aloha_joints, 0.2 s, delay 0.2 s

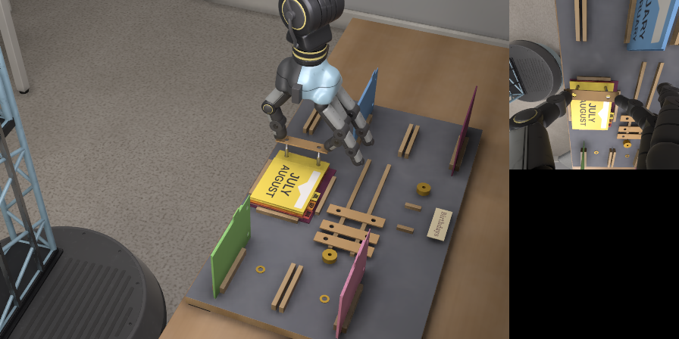R joints -17 68 -10 104 45 12 -24, 647 92 100, 1 -1 -100, 99 -12 1, 76, tips 0 -52 176, 30 111 167, 0 47 175, -30 111 167. Torso joints 851. Camera 867 -978 1002, -21 71 -67, 96 28 -1
[-0.300, 1.181, -0.167, 1.812, 0.784, 0.209, -0.411, 0.50, 0.000, -0.052, 0.176, 0.030, 0.111, 0.167, 0.000, 0.047, 0.175, -0.030, 0.111, 0.167, 0.851]

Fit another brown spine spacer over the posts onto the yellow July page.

[-0.317, 1.200, -0.188, 1.790, 0.777, 0.239, -0.401, 0.40, 0.000, -0.046, 0.176, 0.030, 0.111, 0.167, 0.000, 0.039, 0.174, -0.030, 0.111, 0.167, 0.851]
